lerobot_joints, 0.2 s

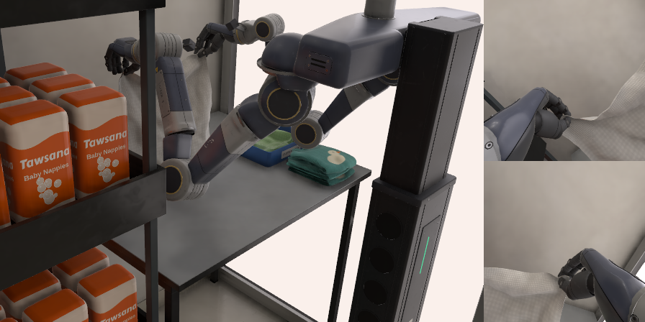R joints -19 45 2 101 -7 -76 20, 618 -39 1138, 50 29 -82, 86 -8 50, 0, tips 16 45 122, 21 56 125, 4 54 124, -13 50 122, -28 52 109. L joints 33 47 -30 106 23 -74 10, 612 228 1133, 54 -6 -84, -84 8 -54, 0, tips 17 -45 122, 22 -56 125, 4 -55 124, -13 -51 122, -27 -53 109. Torso joints 594. Base. Camera -556 1014 1560, 61 -66 -44, -71 -70 6
{"right_j1.pos": -19.3, "right_j2.pos": 45.2, "right_j3.pos": 2.3, "right_j4.pos": 100.5, "right_j5.pos": -6.9, "right_j6.pos": -76.1, "right_j7.pos": 20.5, "right_grip.pos": 0, "right_thumb_x.pos": 15.9, "right_thumb_y.pos": 45.1, "right_thumb_z.pos": 121.9, "right_index_x.pos": 20.8, "right_index_y.pos": 55.8, "right_index_z.pos": 125.5, "right_middle_x.pos": 4.4, "right_middle_y.pos": 53.8, "right_middle_z.pos": 124.4, "right_ring_x.pos": -12.6, "right_ring_y.pos": 49.7, "right_ring_z.pos": 122.0, "right_little_x.pos": -28.0, "right_little_y.pos": 52.2, "right_little_z.pos": 109.1, "left_j1.pos": 33.2, "left_j2.pos": 47.4, "left_j3.pos": -30.5, "left_j4.pos": 106.0, "left_j5.pos": 23.4, "left_j6.pos": -73.8, "left_j7.pos": 9.7, "left_grip.pos": 0, "left_thumb_x.pos": 16.8, "left_thumb_y.pos": -45.1, "left_thumb_z.pos": 121.8, "left_index_x.pos": 21.5, "left_index_y.pos": -56.0, "left_index_z.pos": 125.4, "left_middle_x.pos": 3.9, "left_middle_y.pos": -54.7, "left_middle_z.pos": 124.4, "left_ring_x.pos": -12.6, "left_ring_y.pos": -50.7, "left_ring_z.pos": 121.6, "left_little_x.pos": -27.5, "left_little_y.pos": -53.0, "left_little_z.pos": 109.4, "t1.pos": 594.0, "forward.pos": 0.0, "left.pos": 0.0, "turn_left.pos": 0.0}

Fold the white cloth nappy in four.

{"right_j1.pos": -19.4, "right_j2.pos": 47.7, "right_j3.pos": 2.3, "right_j4.pos": 101.2, "right_j5.pos": -6.9, "right_j6.pos": -77.9, "right_j7.pos": 20.6, "right_grip.pos": 0, "right_thumb_x.pos": 17.3, "right_thumb_y.pos": 59.4, "right_thumb_z.pos": 115.5, "right_index_x.pos": 19.9, "right_index_y.pos": 43.0, "right_index_z.pos": 120.4, "right_middle_x.pos": 3.9, "right_middle_y.pos": 50.4, "right_middle_z.pos": 122.9, "right_ring_x.pos": -12.6, "right_ring_y.pos": 49.6, "right_ring_z.pos": 122.0, "right_little_x.pos": -27.9, "right_little_y.pos": 52.9, "right_little_z.pos": 109.1, "left_j1.pos": 32.6, "left_j2.pos": 51.1, "left_j3.pos": -29.1, "left_j4.pos": 105.5, "left_j5.pos": 25.0, "left_j6.pos": -75.8, "left_j7.pos": 9.9, "left_grip.pos": 0, "left_thumb_x.pos": 17.2, "left_thumb_y.pos": -56.4, "left_thumb_z.pos": 117.0, "left_index_x.pos": 19.8, "left_index_y.pos": -45.4, "left_index_z.pos": 121.3, "left_middle_x.pos": 4.2, "left_middle_y.pos": -51.1, "left_middle_z.pos": 122.6, "left_ring_x.pos": -12.6, "left_ring_y.pos": -50.7, "left_ring_z.pos": 121.7, "left_little_x.pos": -27.4, "left_little_y.pos": -53.4, "left_little_z.pos": 109.5, "t1.pos": 594.0, "forward.pos": 0.0, "left.pos": 0.0, "turn_left.pos": 0.0}
